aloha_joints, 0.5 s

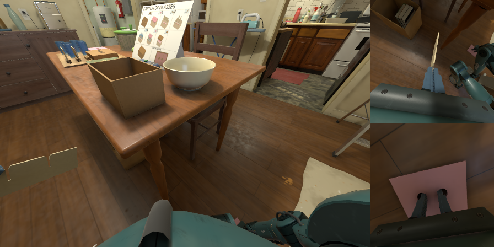R joints 17 23 -109 25 -76 9 70, 178 -349 12, -1 0 -100, -92 -40 1, 26. L joints 82 106 -57 131 -66 84 -11, 305 355 725, 31 -26 -92, -65 -76 0, 2. Torso joints 23. Base. Head -9 40. Camera 113 -14 961, 76 -12 -64, -16 -99 0
[1.433, 1.844, -0.986, 2.293, -1.157, 1.471, -0.186, 0.02, 0.291, 0.403, -1.904, 0.435, -1.321, 0.160, 1.213, 0.23, 0.023, 0.000, 0.000, 0.000, -0.164, 0.697]

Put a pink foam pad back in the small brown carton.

[1.434, 1.844, -0.986, 2.293, -1.156, 1.471, -0.186, 0.00, 0.384, 0.554, -2.003, 0.754, -2.159, 0.175, 2.120, 0.15, 0.023, 0.000, 0.000, 0.000, -0.164, 0.697]
